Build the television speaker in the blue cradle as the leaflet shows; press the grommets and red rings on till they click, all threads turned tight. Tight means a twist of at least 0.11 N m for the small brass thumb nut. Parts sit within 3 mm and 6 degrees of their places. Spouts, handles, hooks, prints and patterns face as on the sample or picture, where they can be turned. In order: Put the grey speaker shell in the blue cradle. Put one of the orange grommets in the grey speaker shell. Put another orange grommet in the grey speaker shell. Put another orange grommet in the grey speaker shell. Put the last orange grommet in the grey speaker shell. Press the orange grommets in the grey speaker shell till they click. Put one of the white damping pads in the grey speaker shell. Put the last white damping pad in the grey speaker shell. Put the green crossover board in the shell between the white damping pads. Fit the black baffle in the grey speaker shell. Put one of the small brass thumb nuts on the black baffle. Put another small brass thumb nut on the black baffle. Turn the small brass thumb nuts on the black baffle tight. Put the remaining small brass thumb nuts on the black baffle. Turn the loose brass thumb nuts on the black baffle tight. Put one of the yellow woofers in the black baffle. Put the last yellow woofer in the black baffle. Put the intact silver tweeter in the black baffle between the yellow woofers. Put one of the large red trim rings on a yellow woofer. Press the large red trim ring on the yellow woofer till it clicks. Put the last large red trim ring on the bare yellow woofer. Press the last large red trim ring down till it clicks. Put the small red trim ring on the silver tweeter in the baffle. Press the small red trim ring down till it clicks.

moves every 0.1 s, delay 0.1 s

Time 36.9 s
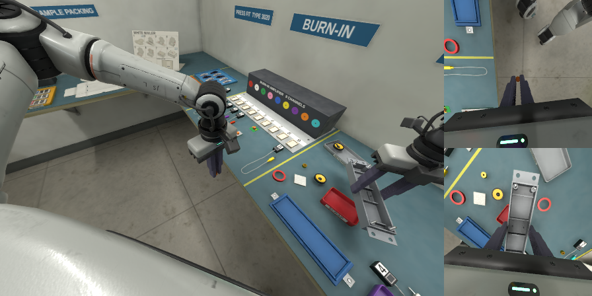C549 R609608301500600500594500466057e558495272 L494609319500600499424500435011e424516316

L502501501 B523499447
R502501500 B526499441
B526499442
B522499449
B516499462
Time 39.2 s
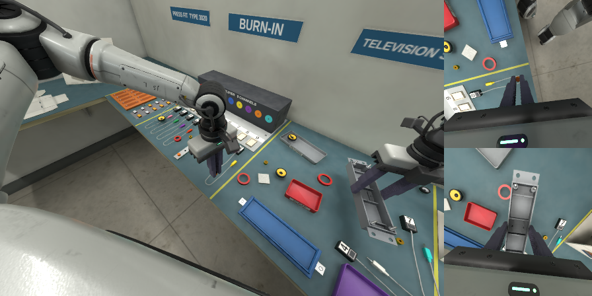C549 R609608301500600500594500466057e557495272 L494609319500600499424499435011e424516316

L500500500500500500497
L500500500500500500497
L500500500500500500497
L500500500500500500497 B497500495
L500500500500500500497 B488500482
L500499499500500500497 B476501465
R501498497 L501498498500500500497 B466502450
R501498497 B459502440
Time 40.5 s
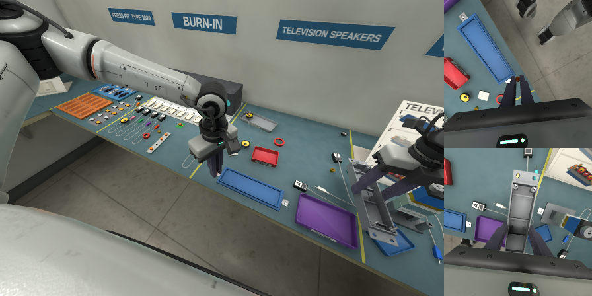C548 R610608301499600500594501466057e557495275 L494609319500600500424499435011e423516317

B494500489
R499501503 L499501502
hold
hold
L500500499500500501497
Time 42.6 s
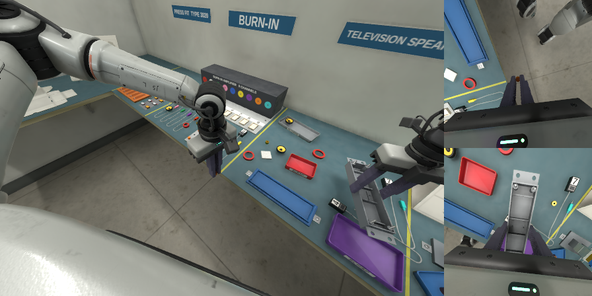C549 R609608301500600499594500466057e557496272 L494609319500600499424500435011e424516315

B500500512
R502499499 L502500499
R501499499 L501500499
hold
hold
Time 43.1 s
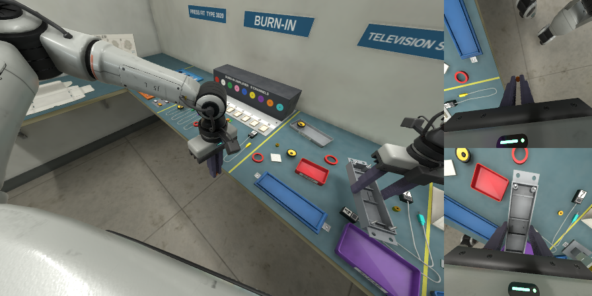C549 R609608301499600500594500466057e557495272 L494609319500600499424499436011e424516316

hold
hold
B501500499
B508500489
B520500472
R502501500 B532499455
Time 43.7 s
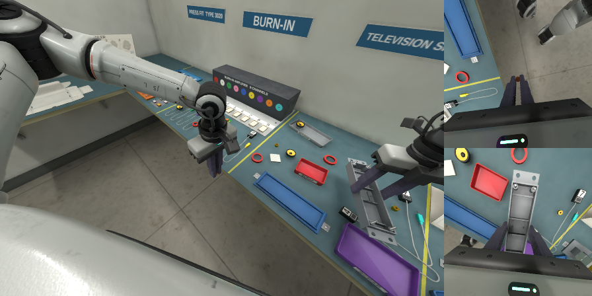C548 R609608301500600500594500466057e558495273 L494609319500600500424500436011e424516316

L502501502 B540498445
B542497443
B538498448
L500500499 B529499461
B515500479
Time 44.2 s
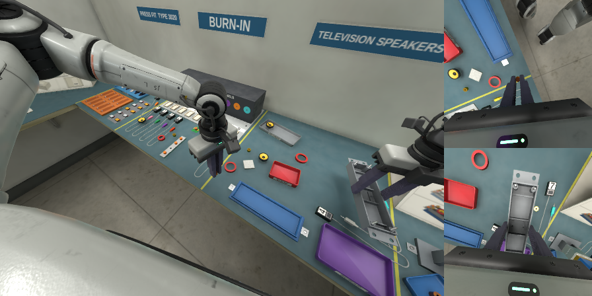C549 R609609301499600500594501466057e557495272 L494609319500600499424499435011e424516315

R498498499
R498498499 L498499498
L498499499501500499497
L500500501500500500497
hold
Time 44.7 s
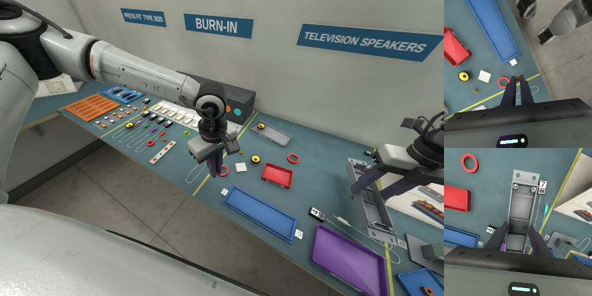C549 R609608301500600500594500466057e557495272 L494609319500600500424500436011e424516316

R500499500 L500500500500500500497
hold
L500500500500500500497
L500500500500500500497
hold
L500500500500500500497
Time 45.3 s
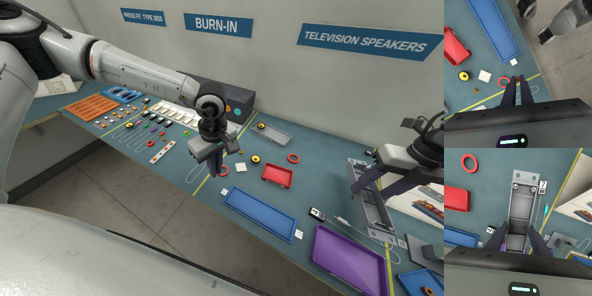C549 R609608301500600500594500466057e557495272 L494609319500600499424500436011e424516316

L500500500500500500497
L500500500500500500497
L500500500500500500497
L500500500500500500497
L500500500500500500497
L500500500500500500497
L500500500500500500497
L500500500500500500497
L500500500500500500497
L493500502500498500497
L483500505500494500497
L470499509500490500500
L460499513500487500500
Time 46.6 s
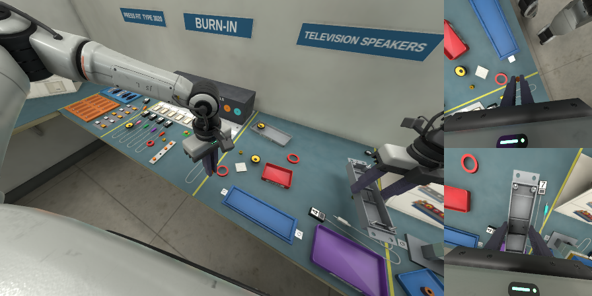C549 R609608301499600500594500466057e557495272 L489609320500600499428500431011e420516315

L454500515500486500500
L453500514500485501500e460504481
L460500512501487501500e469502482
L470500509501491501500
L482500506500495501500
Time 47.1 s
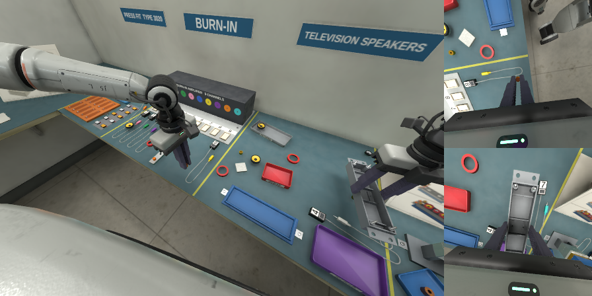C549 R609608301499600500594500466057e557495272 L466609327501600500447500415011e399519305

hold
L499500500500499500500
L501500500500500500497
L500500500500500500497
L500500500500500500497
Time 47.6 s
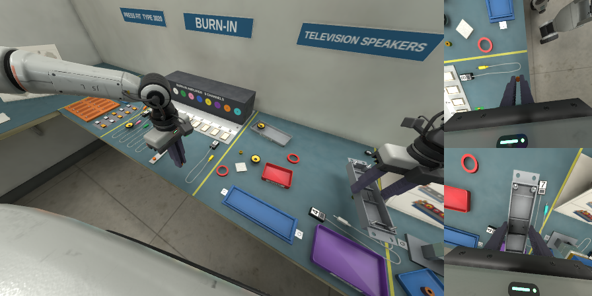C549 R609608301500600500594500466057e557495272 L463609328500600500450500413011e396520303

R501499499
R505495497
R512488492500501500500 L500500500500500500497
R520480486500503501500 L500500500500500500497
R527473479500504501500e511490492 L500500499500500500497
R531466473499504501500e511488491 L500500499500500500497
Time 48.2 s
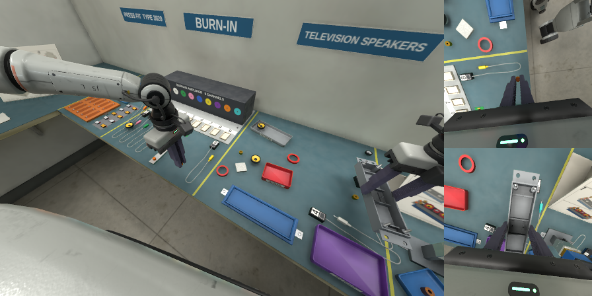C549 R614603297499600500593501464057e560493270 L463609328500600500450500413011e396520303

R532460466499505501500e512485488 L500500500500500500497
R532454460500507501500e512483484 L500500500500500500497
R530450453499509501500e510483482 L500500500500500500497
R527445447499510501500e509482481
R521443442499511502500e506482480
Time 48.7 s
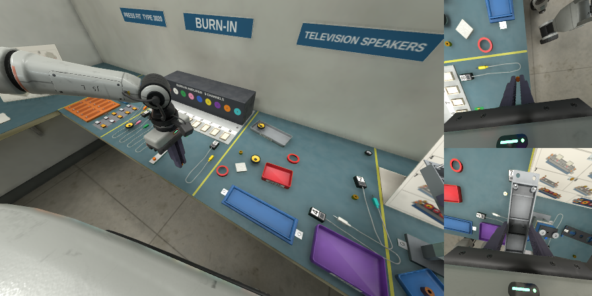C549 R632581278497600500589503454057e566484263 L463609328500600500450500413011e396520303

R513442437499513502500e503483479
R505442434499515502500e499484479 L500500500500500500497
R495444433499516502500e496484480
R486448434499517502500e493486482
R478452436499517502500e491489485 L500500500500500500497
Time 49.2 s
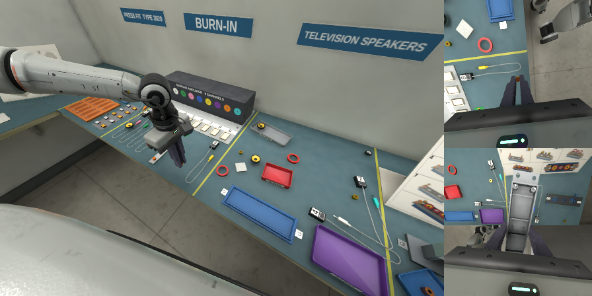C549 R637549243493600501573506432057e568474250 L463609328500600500450500413011e396520303

R472457440499517502500e490491487 L500500500500500500497
R467462446499517502500e489493490
R463468452499517502500e488495493
R461473459500516502500e488496495
R461478466500514502500e490498498 L500500500500500500497
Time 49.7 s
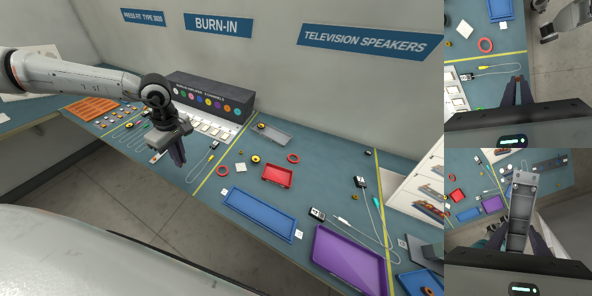C549 R622527212491599505547508412057e562469243 L463609328500600500450500413011e396520303

R464483472499513502500e491500500 L500500500500500500497
R468487479499511502500e492500501 L500501500500500500497
R473489484500509502500e494500501
R478492488500508501500e495501501 L500500499500500500497
R484495492499506501500e496501502 L500500499500500500497
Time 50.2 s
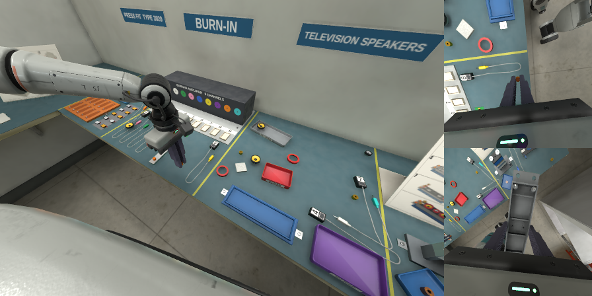C549 R603518197490599508525510404057e557468242 L463609328500600500450500413011e396520303

R490497496499503501500e498501502
R496498499
hold
hold
hold
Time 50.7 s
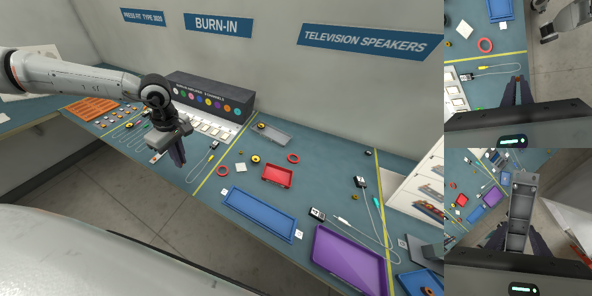C549 R598516195490599508520510402057e556469242 L463609328500600500450500413011e396520303

R499500498499502499500
R497499493496508498500 L500500501500500500497
R493495486491516496500 L499500500500500500497
R488491479485525495500e494510518 L500500500500500500497
R482487475479533496500e497514524
R477481474474539499500e508519529 L500500500500500500497
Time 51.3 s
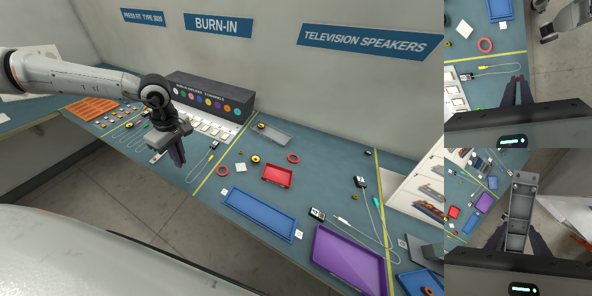C549 R595515189496600497496496400057e554471247 L463609328500600500450500413011e395520303

R472474477471544504500e523522529 L500500500500500500497
R467467483470548509500e539523524
R464462491471548514500e548520514
R466460500476544517500e549514503
R471462507482538518500e543509495
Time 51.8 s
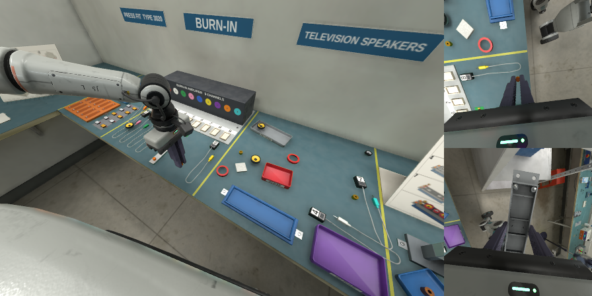C549 R579499178466585459431448449057e568482260 L463609328500600500450500413011e395520303

R477468511488529516500e533505492
R484477511493520512500e521503493 L500500500500500500497
R491487508496511507500 L500501500500500500497
R497495503 L499501500500500500497
L499500500500500501497
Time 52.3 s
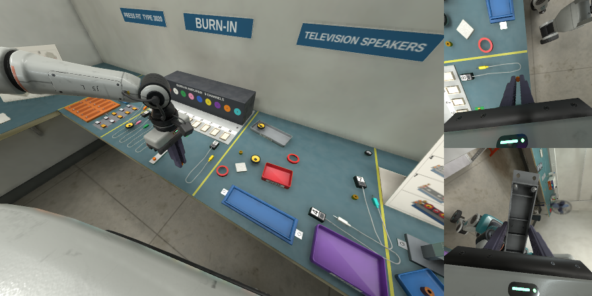C549 R568485183429563468434425498057e584485257 L463609328500600500450500413011e396520303

hold
L501500500500500500497
L501500500500500499497
L500500500500500500497
hold
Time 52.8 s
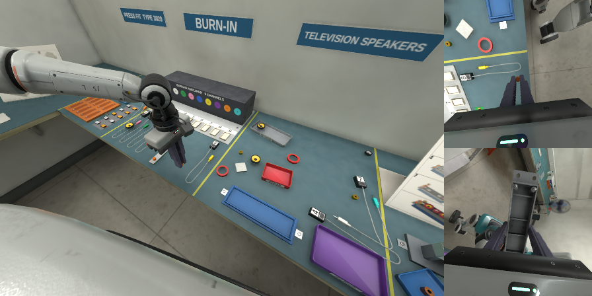C549 R568485183429563468434425498057e584485257 L463609328500600500450500413011e396520303

L500500500500500500497
L500500500500500500497
R499499501499501500500
R497496505497503501500 L500500500500500500497
R495492510494506503500e512512505 L500500500500500500497
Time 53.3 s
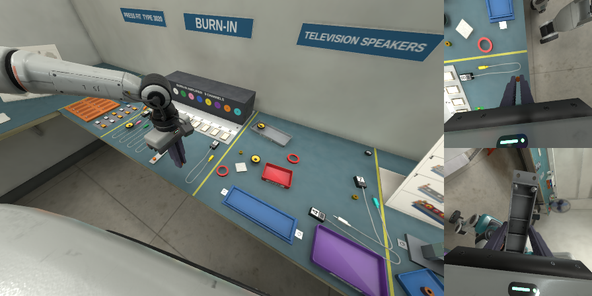C549 R568484183429563468434425499057e584485257 L463609328500600500450500413011e396520303

R492488517491509505500e524522507 L500500500500500500497
R490485523489511506500e530529507
R489485528488512506500e531532505
R490487531488512505500e525530504
R491489535488512505500e523531503
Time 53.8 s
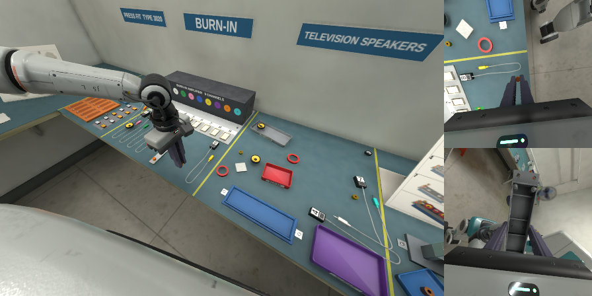C549 R563478195418550472443422526057e596497260 L463609328500600500450500413011e396520303

R492491539487512504500e526534499 L500500500500500500497
R494494542487512503500e530537493
R496497544487513503500e527535491 L500500500500500500497
R498501545488513503500e524532489
R499505546489512502500e522531487 L500500500500500500497
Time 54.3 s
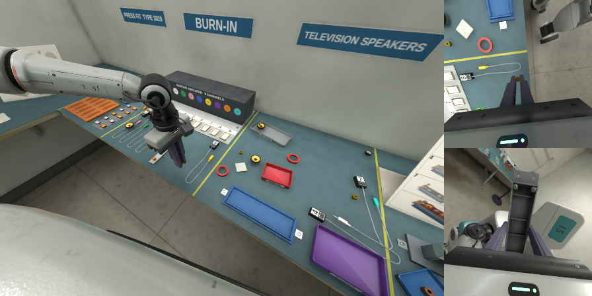C549 R559474218410539481457429556057e610515259 L463609328500600500450500413011e396520303

R501510548488512501500e521530484 L500500500500500500497
R502514550487513500500e520528481 L500500500500500500497
R504519550488513499500e519525478
R506523547488513498500e515523480 L500500500500500500497
R507526545488512497500e515519477 L500500500500500500497
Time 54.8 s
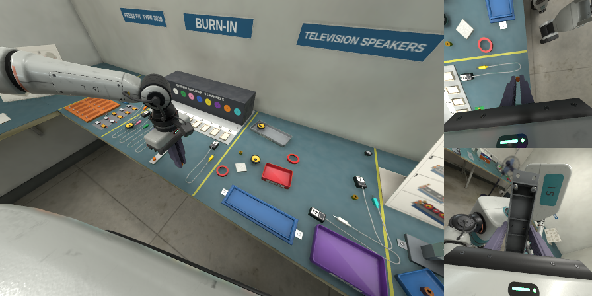C549 R560482245407536493473445579057e621532250 L463609328500600500450500413011e396519303

R508529543489511496500e514515476
R509533539490511495500e513513474 L500500500500500500497
R509536537489512495500e509513480 L499501500500500500497
R509537536489511494500e507508483
R509540535489510492500e506503485
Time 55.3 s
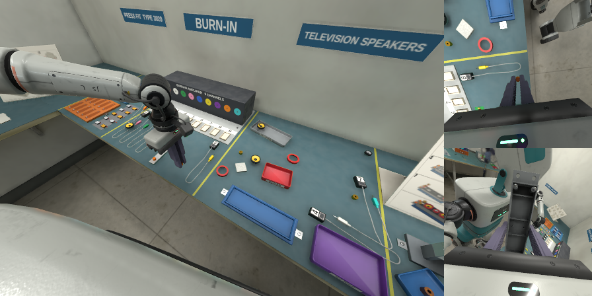C549 R564500267410543504488466593057e627541238 L463609328500600500450500413011e396520303

R508541533489510491500e504503489
R506541531489510490500e503499492
R503540529489509490500e501497498
R499539529489509489500 L500500500500500500497
R495537529489509489500 L500500500
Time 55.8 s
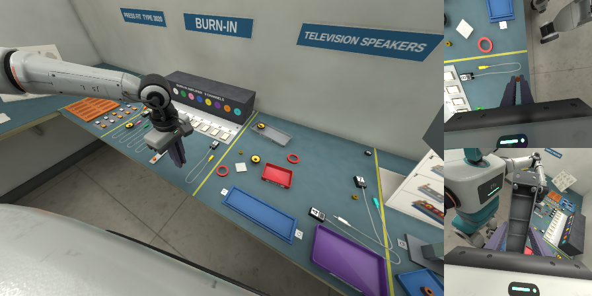C549 R567523285421560508501488599057e629541233 L463609328500600500450500413011e396520303

R490535529490508489500e496492511
R485535529490508488500
R482535528490509487500 L500500500500500500497
R478535528491509487500
R476534526492508488500
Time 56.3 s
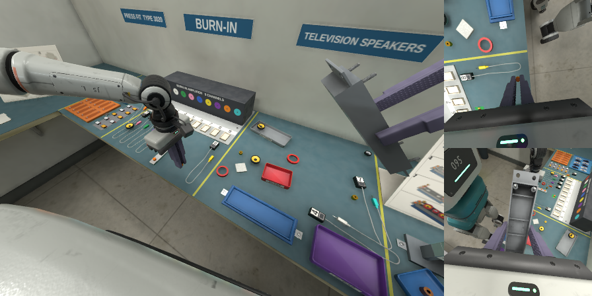C549 R560544301438579505516506598057e625540243 L463610328500600500450500413011e396520303

R474535523493507488500
R474537521494508487500
R474539519495508487500
R474540516495507487500
R476542512496507487500
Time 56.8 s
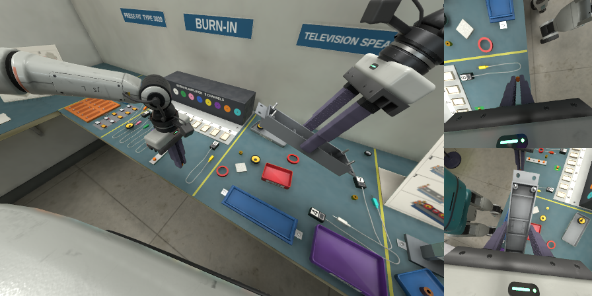C549 R546565312460592502533513594057e615539259 L463610328500600500450500413011e396520303

R479543510497507487500
R482546507498506487500
R485548505498506486500
R488550503499506486500
R492548501500505487500
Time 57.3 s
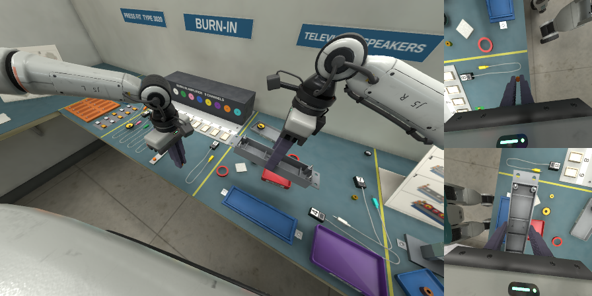C549 R535590317486599500547507588057e602543270 L463610328500600500450500413011e396520303

R497537499500503490500
R499523499500502494500
R500511499500501497500
hold
hold
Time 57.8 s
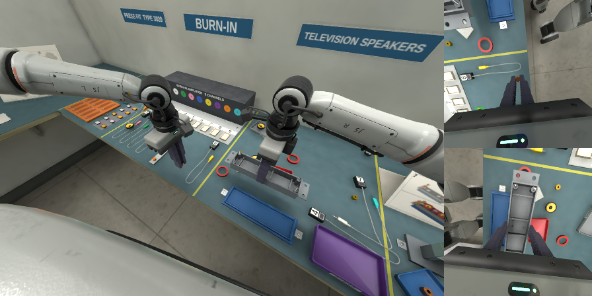C549 R534605316500600500552500586057e595547274 L463610328500600500450500413011e396520303

L500500500500500500497
L500500500500500500497
R499500498 L500500500500500500497
R499505492 L500500500500500500497
R498512485 L500500500500500500497
R497520477 L500500500500500500497
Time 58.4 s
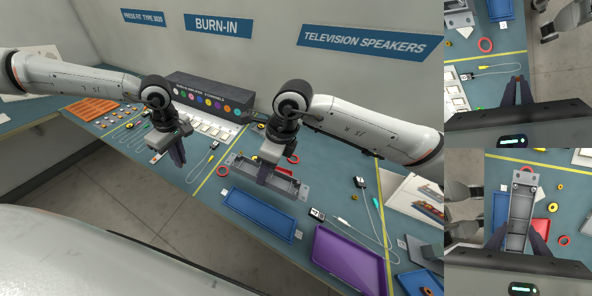C549 R534607314500600500551500586057e596548273 L463610328500600500450500413011e396520303

R497525471 L500500500500500500497
R496526469 L500500499500500500497
R497525470 L500500499500500500497
R497519477 L500500500500500500497
R498514485 L500500500500500500497
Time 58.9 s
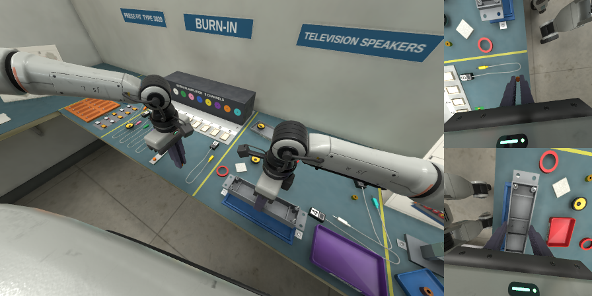C549 R532620299500600500551500586057e600556269 L463610328500600500450500413011e396520303

R499511493 L500500500500500500497
R500511497 L500500500500500500497
R500512500 L500500500500500500497
R500511501 L500500500500500500497
R500509500 L500500500500500500497
